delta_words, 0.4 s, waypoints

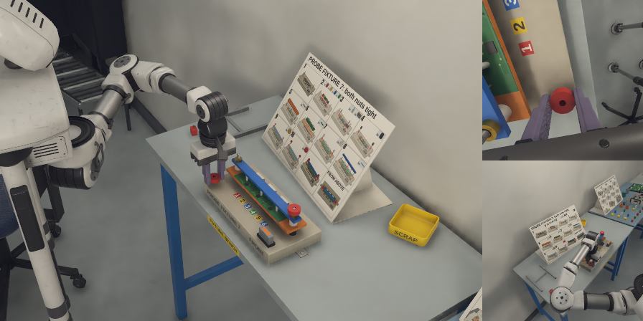R -73 1036 1277, 0 100 0, -85 0 -52, 30. Base. Camera 1097, 0 61 79, 100 0 0

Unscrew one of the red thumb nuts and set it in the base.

R down 12 tipaway 0 open 13
